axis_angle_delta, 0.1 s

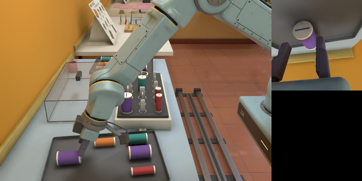R 700 188 63, 39 5 -92, -13 99 0, 45. Base. Camera 547 761 514, 1 -90 -43, -100 -1 0

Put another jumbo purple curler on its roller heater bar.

position: 0.3 -0.1 -0.9; rotation: 0.01 -1.00 0.00 1.0
